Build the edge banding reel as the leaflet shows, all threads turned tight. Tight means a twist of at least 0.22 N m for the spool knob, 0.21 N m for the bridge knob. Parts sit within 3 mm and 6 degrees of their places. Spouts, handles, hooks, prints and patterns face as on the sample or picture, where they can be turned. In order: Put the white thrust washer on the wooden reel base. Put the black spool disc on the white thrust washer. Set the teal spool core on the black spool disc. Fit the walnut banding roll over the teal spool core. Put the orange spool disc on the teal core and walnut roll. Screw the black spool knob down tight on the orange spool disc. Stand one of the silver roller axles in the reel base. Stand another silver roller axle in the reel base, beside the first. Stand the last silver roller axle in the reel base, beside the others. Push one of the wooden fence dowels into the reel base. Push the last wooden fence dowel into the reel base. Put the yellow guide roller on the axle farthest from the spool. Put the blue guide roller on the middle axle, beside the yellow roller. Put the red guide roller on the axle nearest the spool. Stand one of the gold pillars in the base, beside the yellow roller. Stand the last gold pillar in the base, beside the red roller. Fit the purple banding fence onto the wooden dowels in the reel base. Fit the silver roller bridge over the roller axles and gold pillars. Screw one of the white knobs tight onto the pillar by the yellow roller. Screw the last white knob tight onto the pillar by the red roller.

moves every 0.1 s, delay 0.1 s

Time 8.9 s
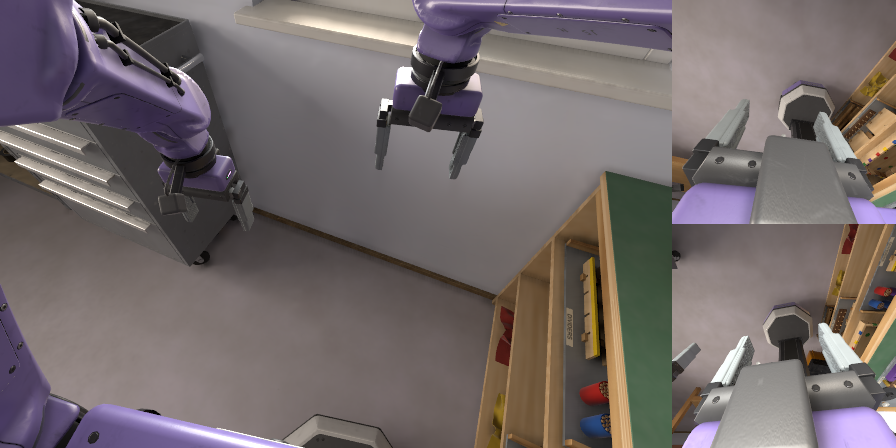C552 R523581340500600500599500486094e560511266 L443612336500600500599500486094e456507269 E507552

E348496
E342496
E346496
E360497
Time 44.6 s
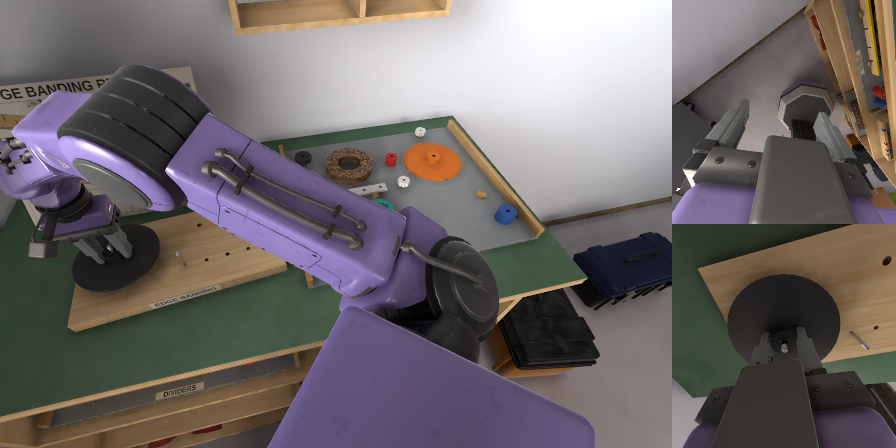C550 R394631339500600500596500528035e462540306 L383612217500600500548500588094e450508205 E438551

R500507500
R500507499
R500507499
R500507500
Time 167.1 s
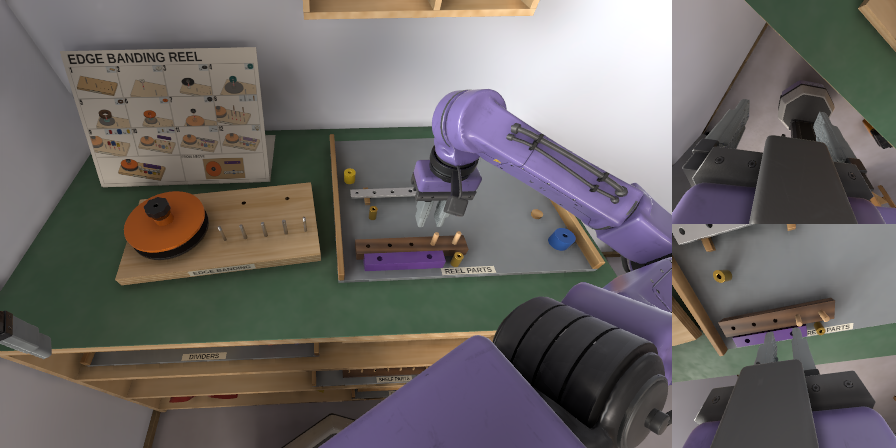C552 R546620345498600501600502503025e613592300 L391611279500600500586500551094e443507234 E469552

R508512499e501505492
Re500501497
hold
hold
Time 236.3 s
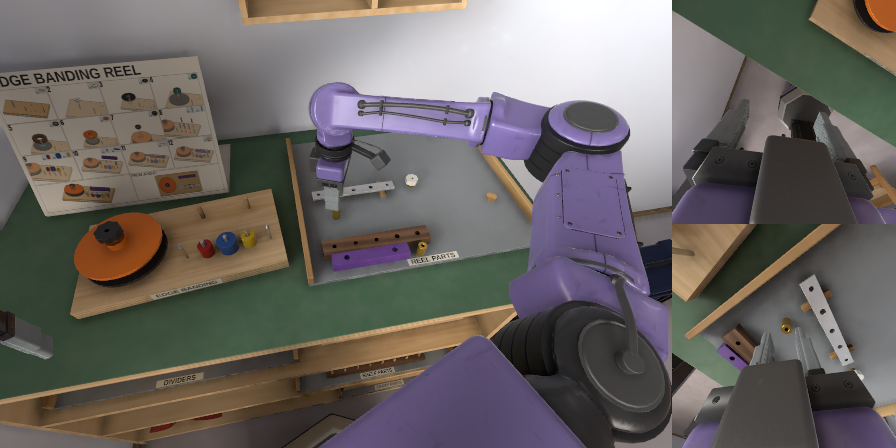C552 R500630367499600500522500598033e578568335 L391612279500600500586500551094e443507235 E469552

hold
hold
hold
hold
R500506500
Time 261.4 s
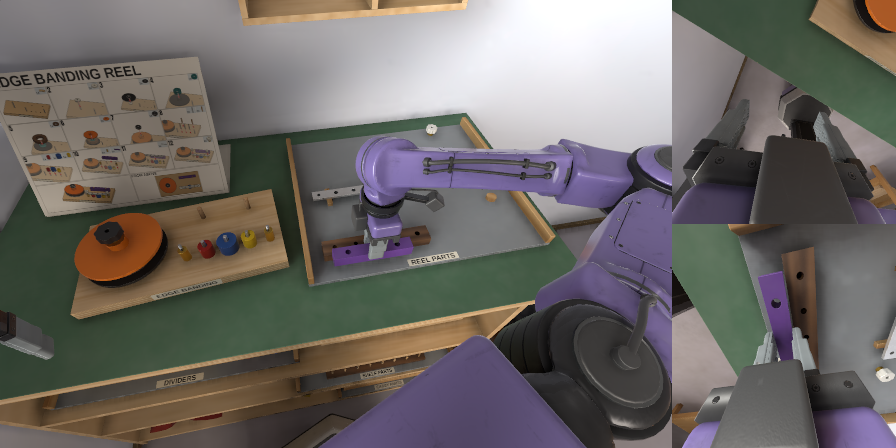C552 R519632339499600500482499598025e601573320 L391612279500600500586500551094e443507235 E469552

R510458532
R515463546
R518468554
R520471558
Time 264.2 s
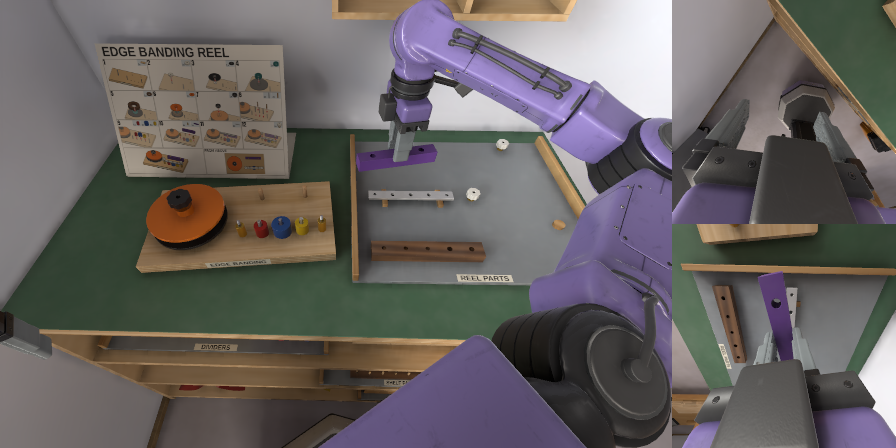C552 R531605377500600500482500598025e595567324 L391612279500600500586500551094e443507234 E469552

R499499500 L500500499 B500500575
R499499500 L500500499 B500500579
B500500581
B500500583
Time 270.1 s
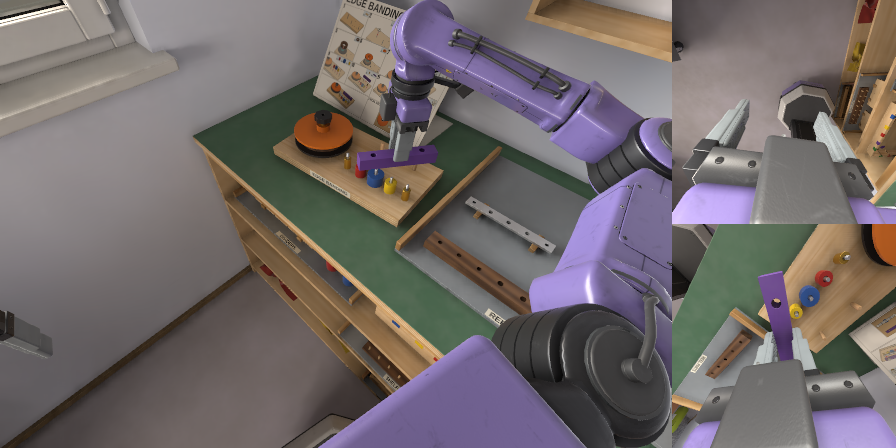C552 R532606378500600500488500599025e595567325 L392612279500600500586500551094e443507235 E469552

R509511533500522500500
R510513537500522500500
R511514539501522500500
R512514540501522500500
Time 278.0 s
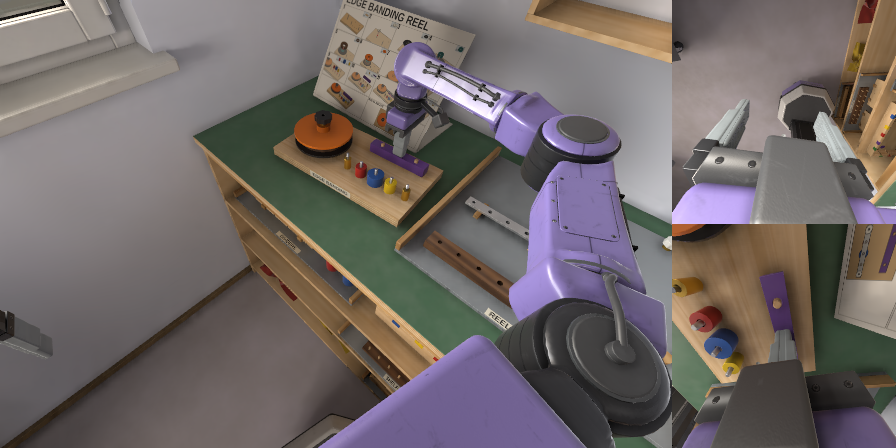C552 R541633410500600500565500576000e579573336 L392612279500600500586500551094e443507235 E469552

R502513501
R502514501
R502516502
hold
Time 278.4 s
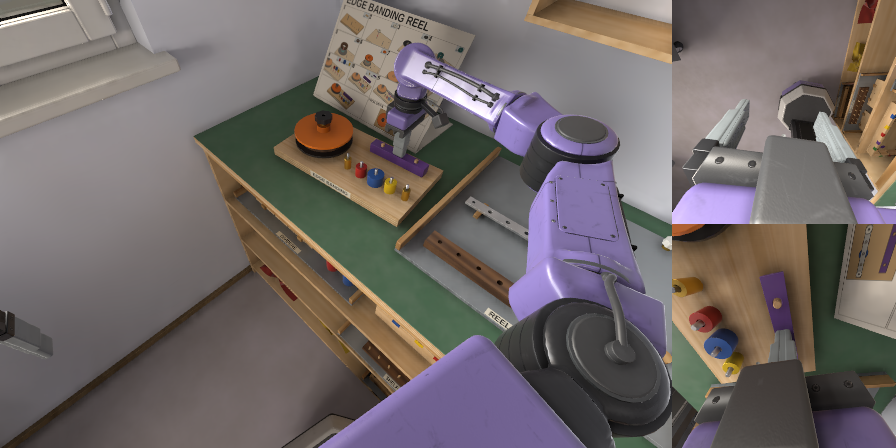C551 R541633411500600501565500576000e579573336 L392612279500600501586500551094e443507236 E469552

hold
hold
R502512501
R501507500
R501501500
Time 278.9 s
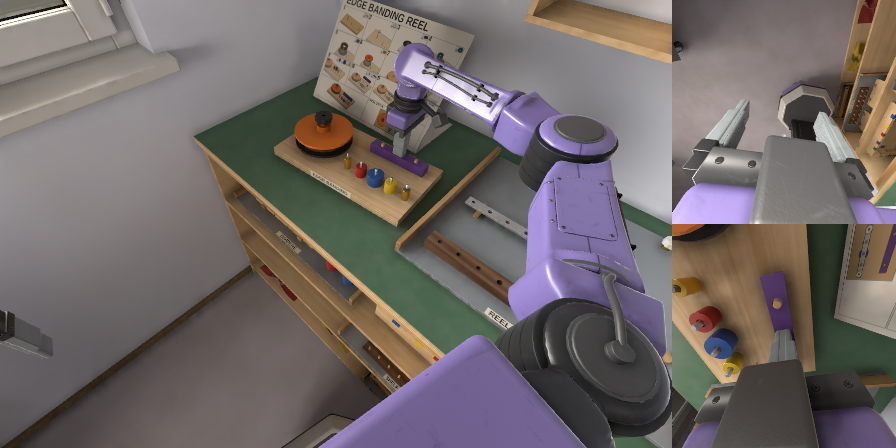C551 R541633411500600500565500576000e578573337 L392612279500600501586500551094e443507236 E469552

R500495499
R500493499
hold
hold
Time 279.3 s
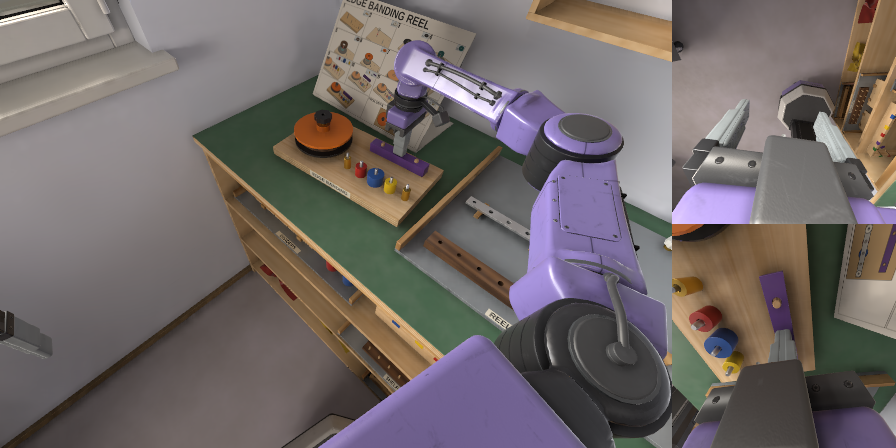C552 R541632409500600500565500576000e579572335 L391611279500600500586500551094e443507234 E469552

hold
hold
hold
R501491499
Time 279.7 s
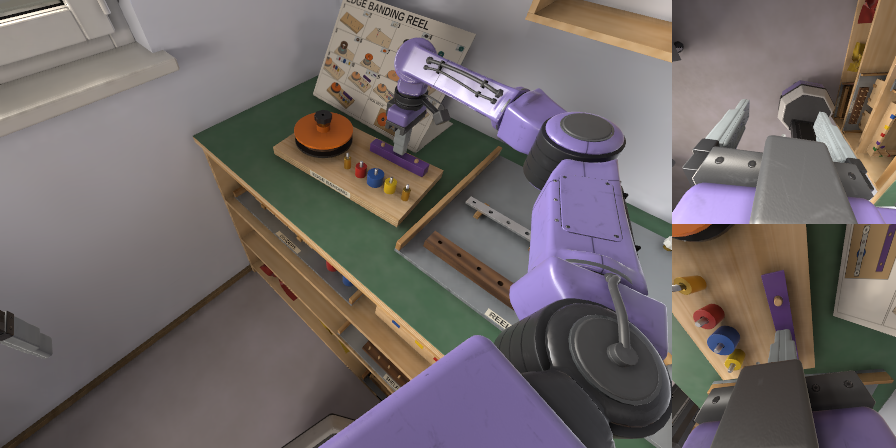C552 R541631409500600500565500576000e579571335 L391611279500600500586500551094e443507234 E469552

R505483496
R515479486500501500500
R527481476500502500539
R539488465
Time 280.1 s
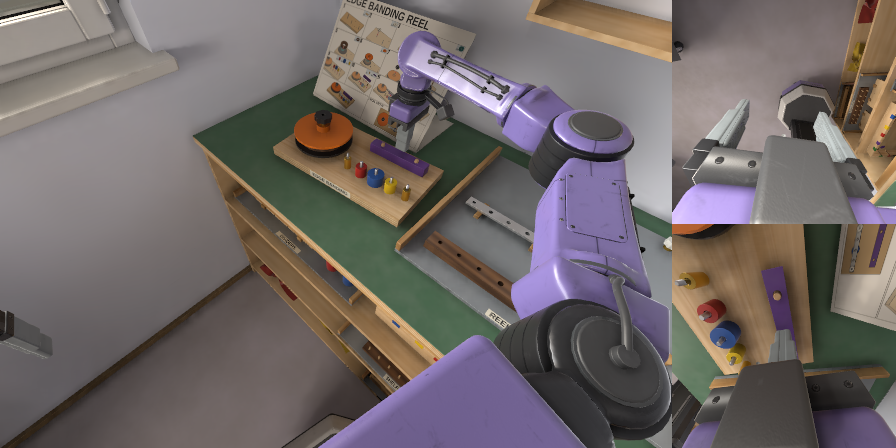C552 R543627408500600500565500576000e582570334 L392612279500600500586500551094e443507234 E469552

R547495458500502500500
R552501453
R553504452499502500500
R553505451499502500500
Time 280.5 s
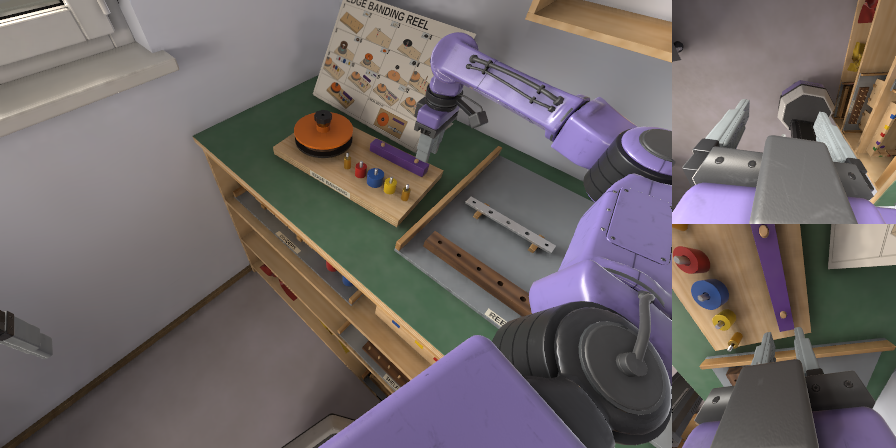C552 R556624396500600501567499574039e598570323 L391612279500600500586500551094e443507234 E469552

R553506452499502500500
R553507452499502500500e537515445
R553508452499502500500e531512444
R553508451499502500500e527512440
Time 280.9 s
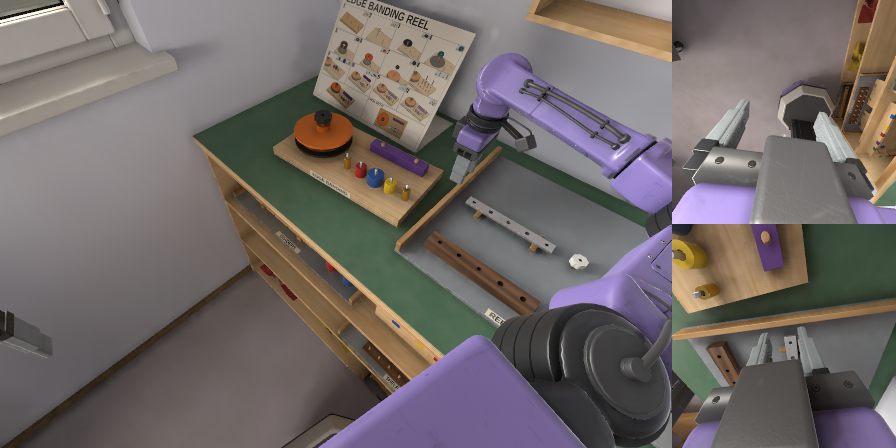C552 R573626380500600501569500573039e612576305 L391612279500600500586500551094e443507234 E469552

R552508453499502499500
R546513458499502499500
R538517466
R525519478499502500500
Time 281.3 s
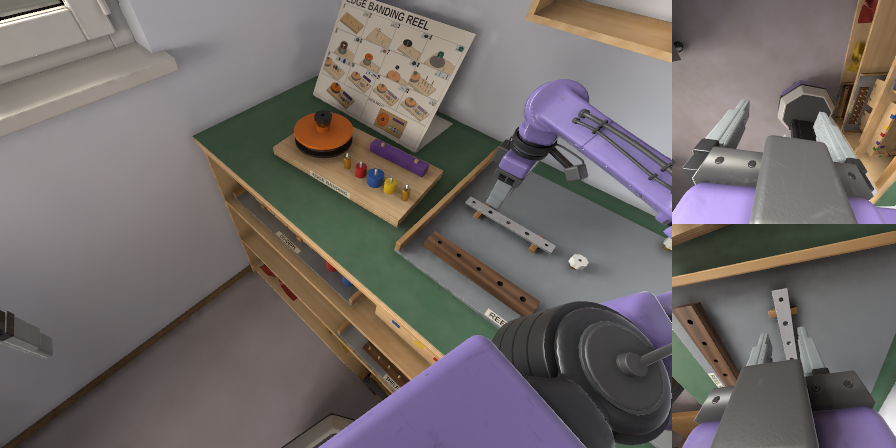C552 R590629365500600501570499571039e620580286 L391612279500600500586500551094e443507235 E469552

R513518488
R505513495
hold
hold
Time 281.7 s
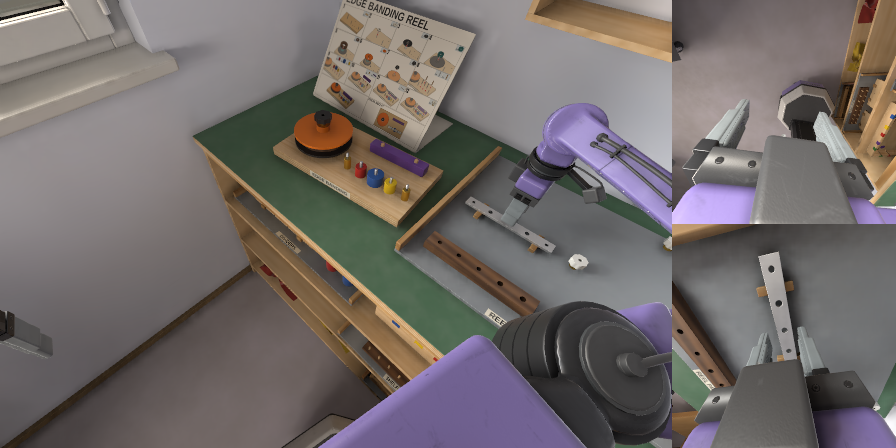C552 R596634359500600500571500570039e621582279 L391612279500600500586500551094e443507235 E469552

hold
hold
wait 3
R500507500
R499514500
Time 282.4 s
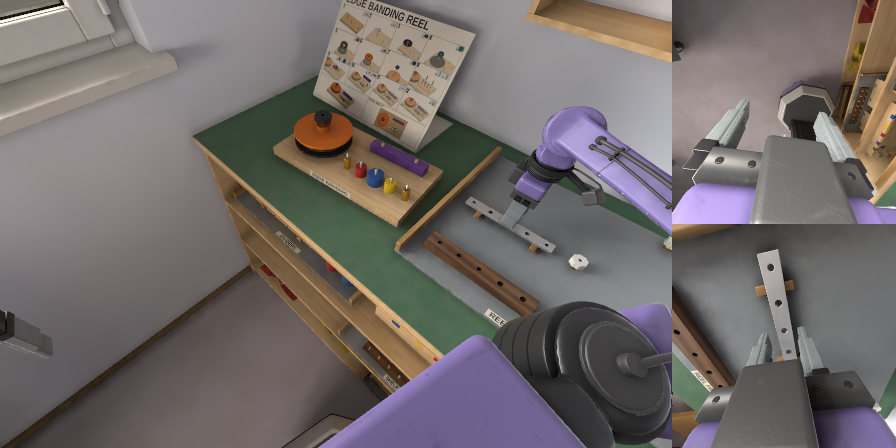C552 R596635359500600500571500570039e621582279 L391612279500600500586500551094e443507235 E469552

R499517500
R500516500
R500510500
hold
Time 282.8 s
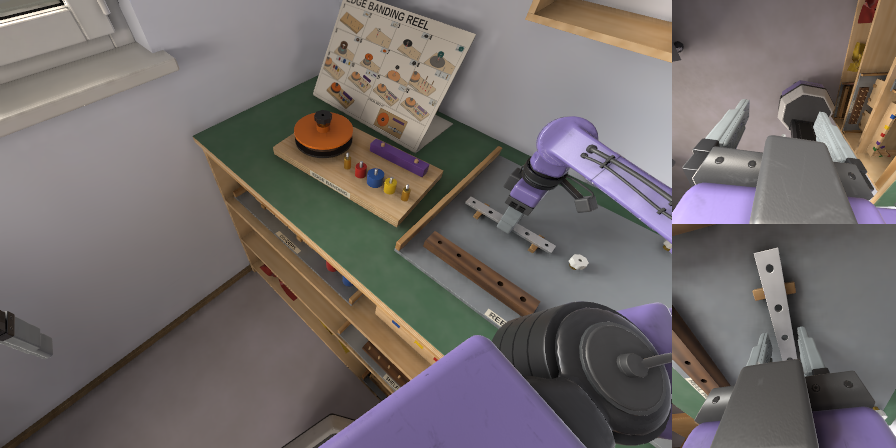C552 R596640359500600500571500570039e621582279 L391612279500600500586500551094e443507234 E469552

hold
R500500500500500500461
hold
hold
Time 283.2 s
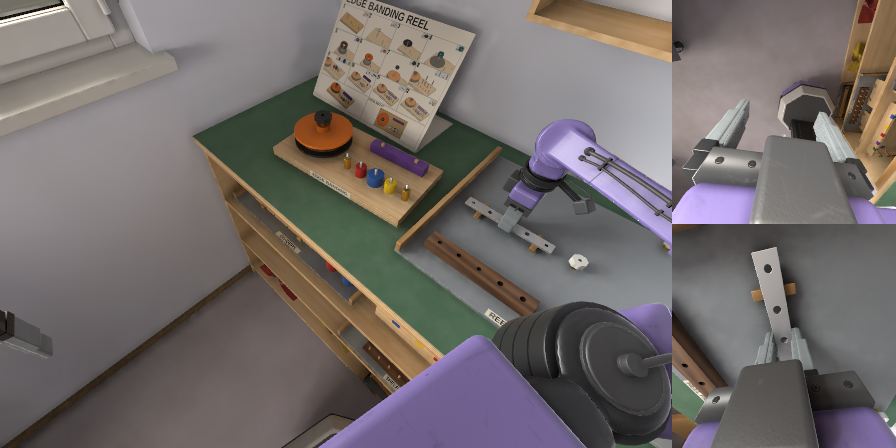C552 R596641359500600500571500570023e621582279 L392612279500600500586500551094e443507235 E469552

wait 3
R497490501
R492479503500499500500
R478469509
R463465515500498500500
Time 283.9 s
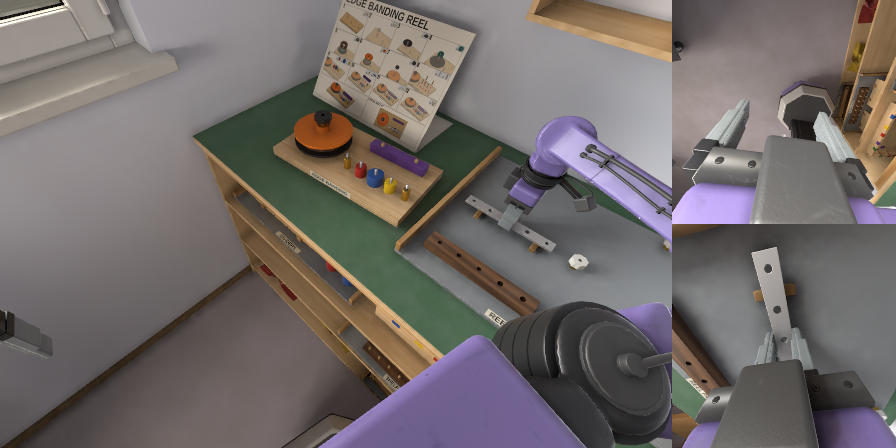C552 R595639359500600500571500570023e621582280 L391612279500600500586500551094e443507234 E469552

R449466521
R440470525500498500500
R436476527500498500500
R434481528500498500500
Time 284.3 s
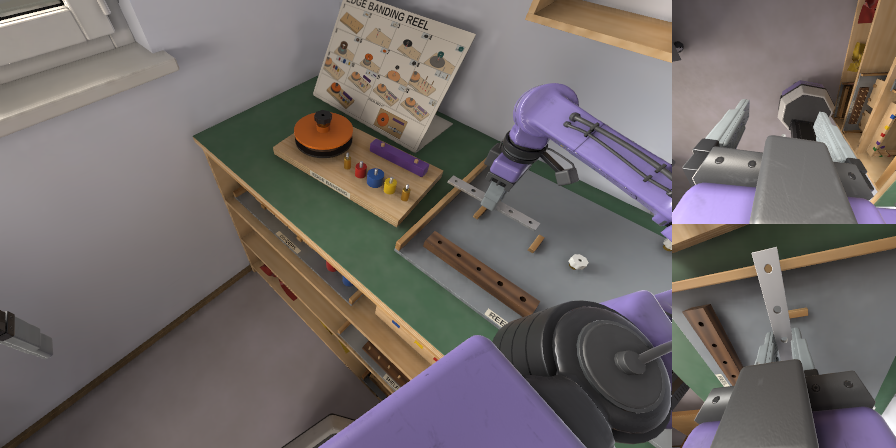C552 R581628366500600500570500571023e619578291 L391612279500600500586500551094e443507235 E469552

R433485528500498500500
R433487528501498500500
R432490528501498501500
R432492528501498501500
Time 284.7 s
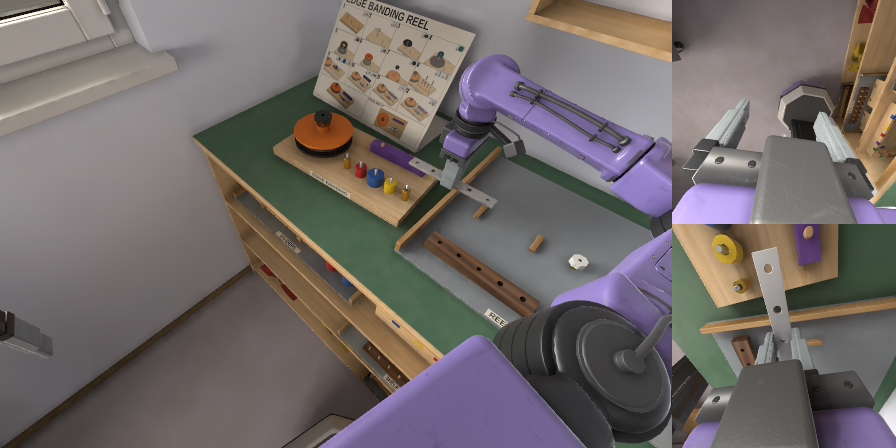C552 R560622375501600499568500573023e610574309 L391612279500600500586500551094e443507234 E469552

R432494529501498501500
R434497528501498500500
R441503525501498500500
R452509520501498500500
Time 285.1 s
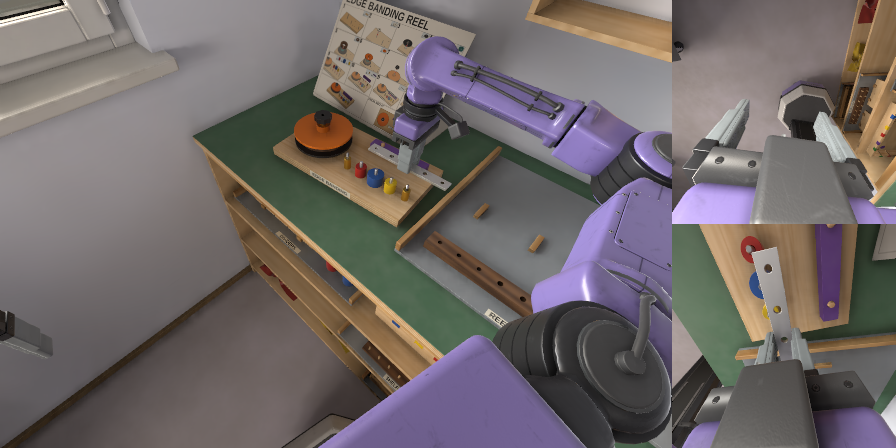C552 R538620385500600500567500575023e596570325 L391612279500600500586500551094e443507234 E469552

R469514514
R484516508
R495512503500499501500
R499507501
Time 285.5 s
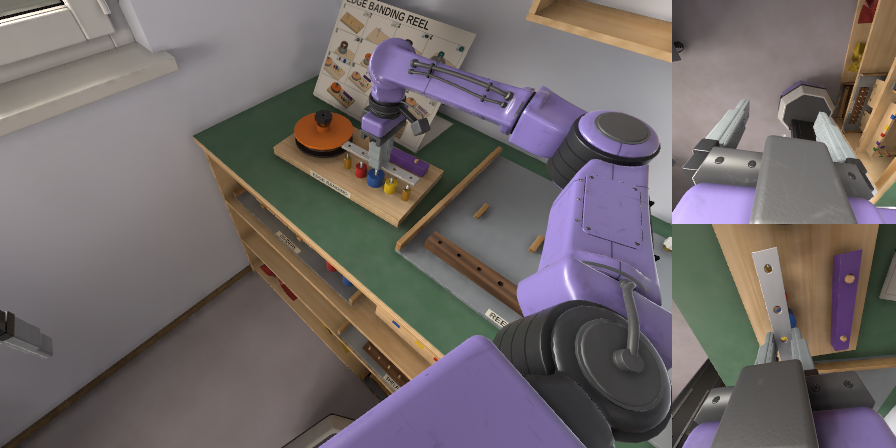C552 R525624390500600500565500576023e585569332 L392612279500600500586500551094e443507234 E469552

R500503500500499500500
hold
R500500500
hold
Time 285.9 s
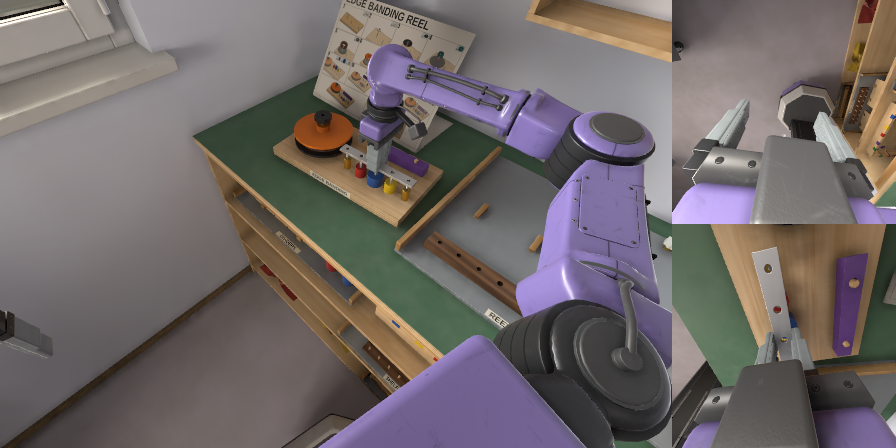C552 R525626391500600500565500576023e585569332 L391612279500600500586500551094e443507234 E469552

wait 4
R501500500
R501501501
R502502501
R501504501
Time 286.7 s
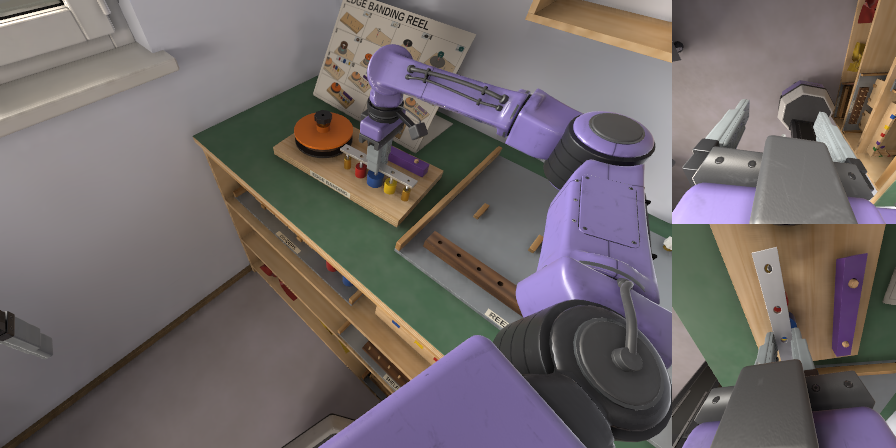C552 R525626391500600500565500576023e585569332 L391612279500600500586500551094e443507234 E469552

R500505500
R500506500
R500507500
R500507500
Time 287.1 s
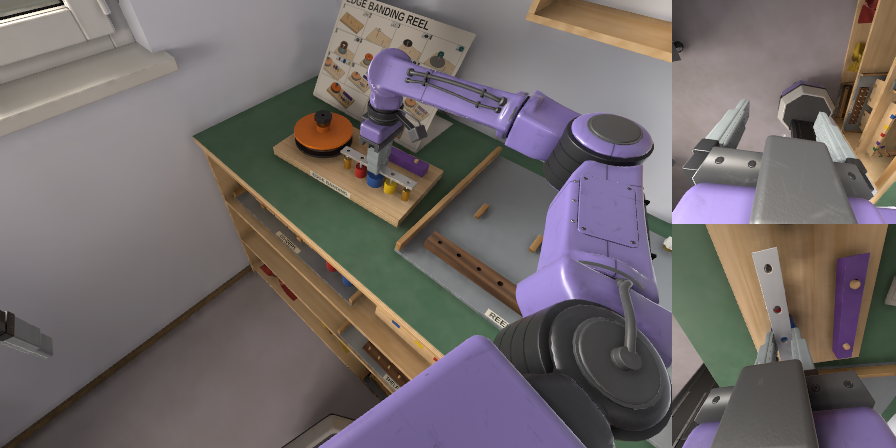C552 R525628391500600500565500576023e585570332 L392612279500600500586500551094e443507234 E469552

R500507500
R500506500
R500507500
R500507500
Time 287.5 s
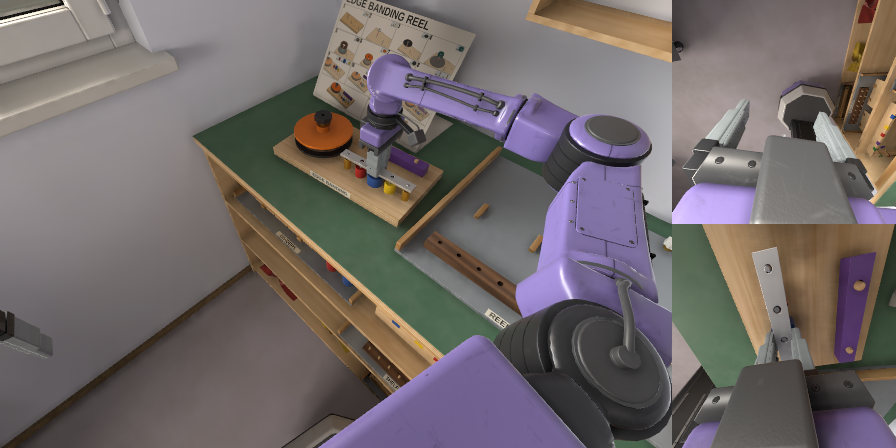C552 R525630391500600500565500576023e585570332 L392612279500600500586500551094e443507235 E469552

R500506500e501507500
Re500505500
hold
R500501501
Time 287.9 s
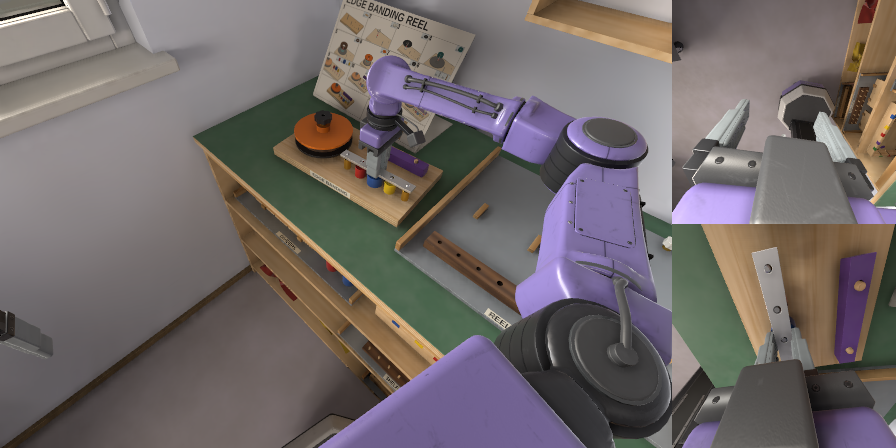C552 R525630392500600500565500576023e584571333 L391612279500600500586500551094e443507235 E469552

R500501500
hold
hold
hold
hold
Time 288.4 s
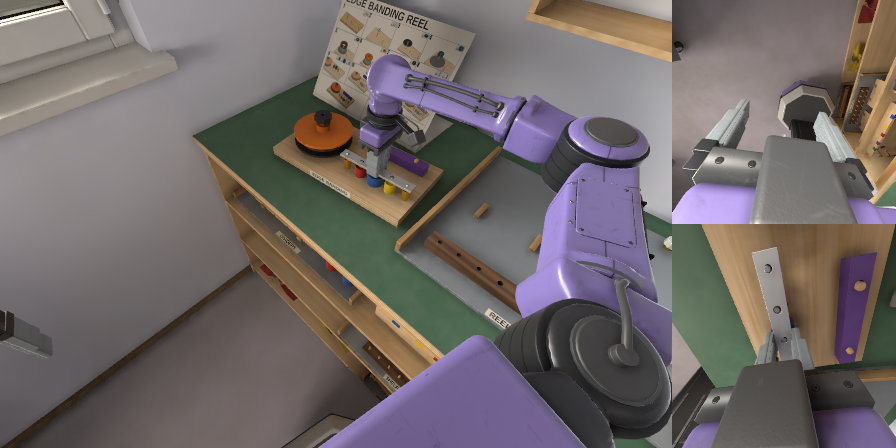C552 R525630391500600500565500576023e585571332 L392611279500600500586500551094e443507235 E469552

R500502499
R500504499
R500504499500501500500
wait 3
R500499500500499500500
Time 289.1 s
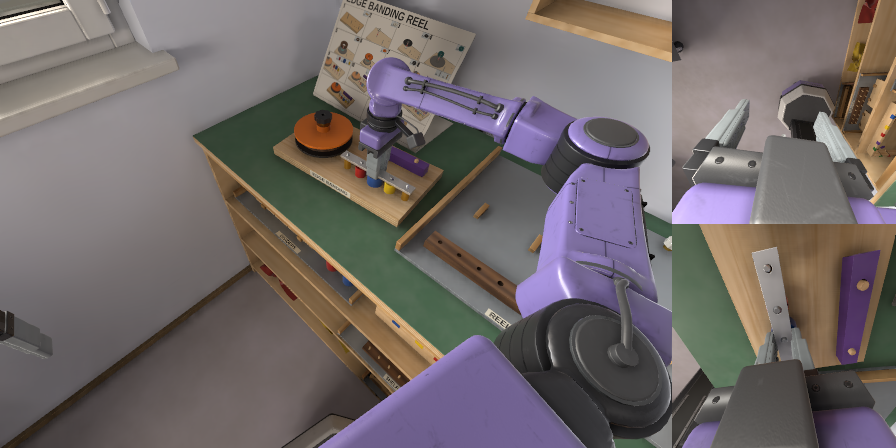C552 R525631391500600500565500576023e585571332 L392612279500600500586500551094e443507234 E469552

hold
R501499500
hold
R501500500500501500500
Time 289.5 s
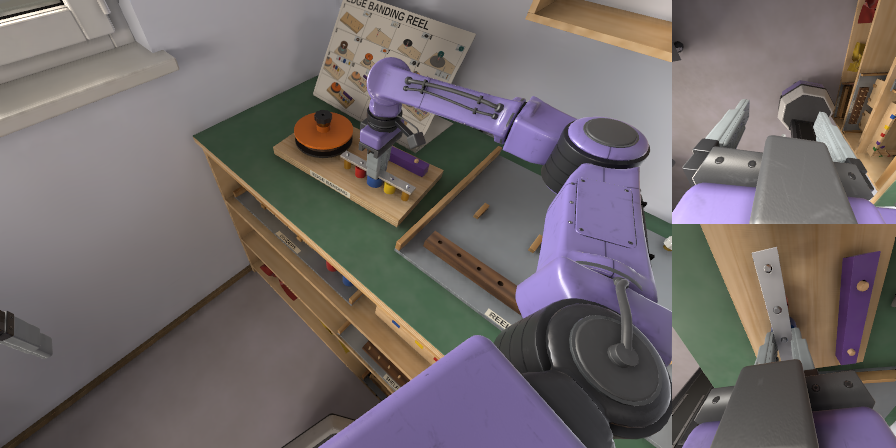C552 R525631391500600500564500576023e585571332 L391611279500600500586500551094e443507234 E469552

R500500500
hold
R500500499
hold
R500500500
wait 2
R500500500500500500510
hold
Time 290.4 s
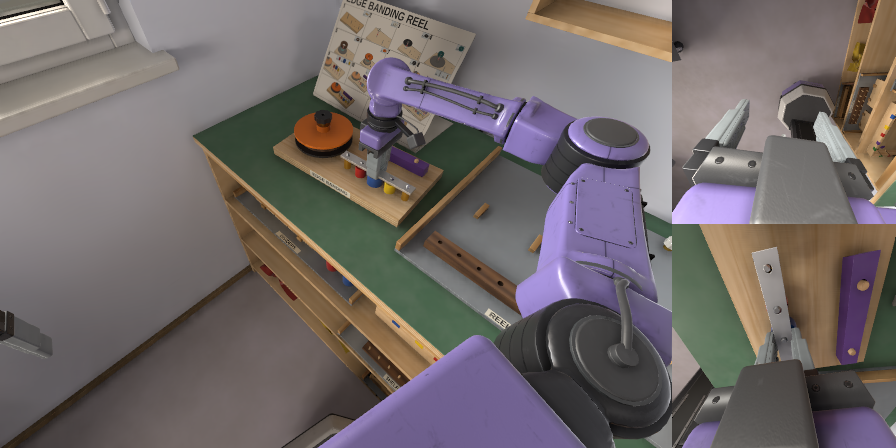C552 R525631391500600500565500576023e585571332 L392612279500600500586500551094e443507234 E469552

hold
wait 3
R500489500
R502480500
R511472498
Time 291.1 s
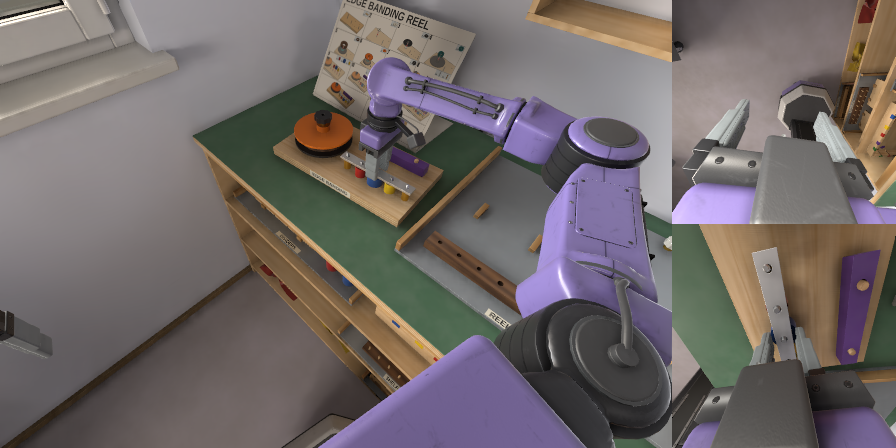C552 R525631391500600500565500576033e585571332 L391612279500600500586500551094e443507234 E469552

R524472495
R541479491
R556487487
R565495485
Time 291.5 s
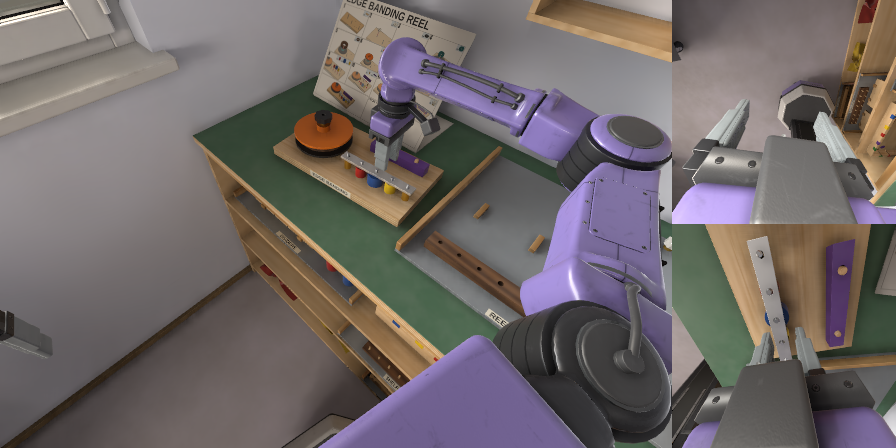C552 R531622390500600500565500576033e590569329 L392612279500600500586500551094e443507234 E469552

R569499485
R570503485
R570506485
R571507484
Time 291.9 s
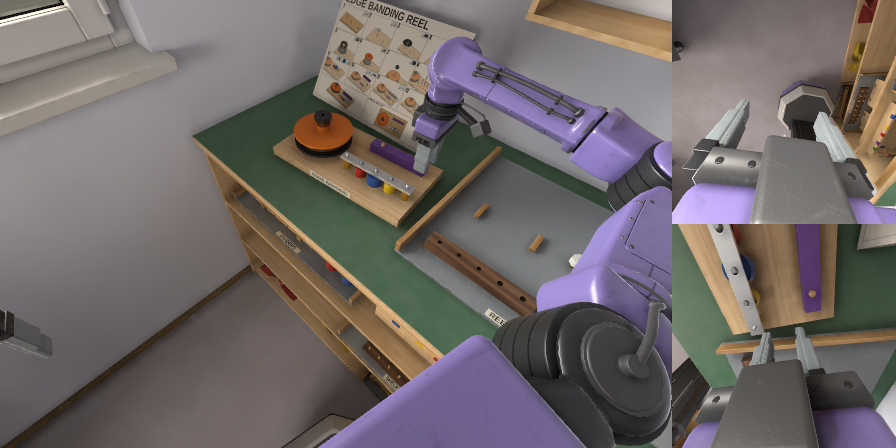C552 R553621385500600500565500576033e603572317 L391611279500600500586500551094e443507234 E469552

R570508484
R570508485e525509461
R569508485e520507463
R564508486
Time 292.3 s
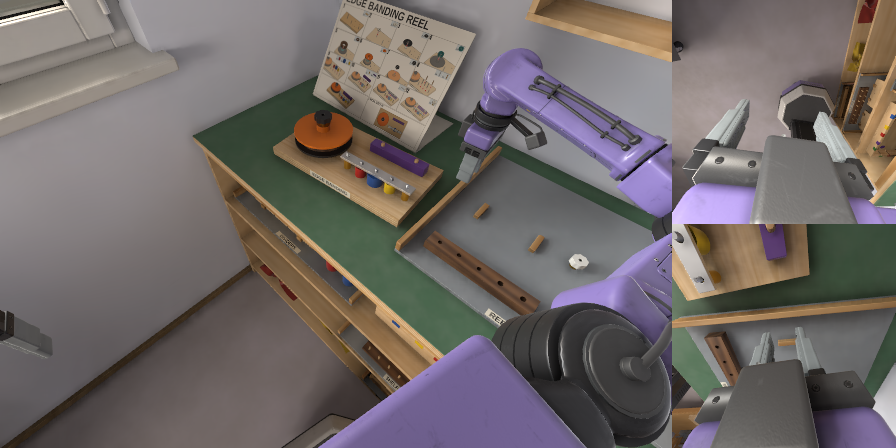C552 R576623379500600500565500576033e613576304 L391612279500600500586500551094e443507234 E469552

R556507487
R543505490
R530503493
R517501497
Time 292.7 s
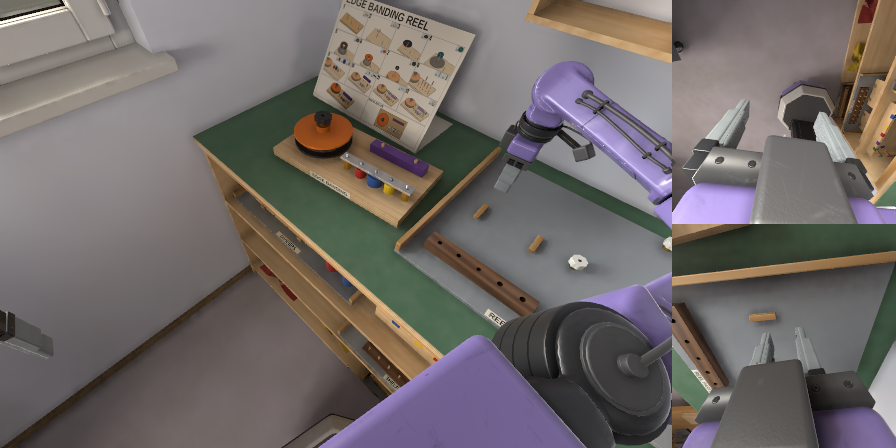C552 R595626375500600500565500576033e617578294 L391612279500600500586500551094e443507235 E469552

hold
R502500500
hold
hold
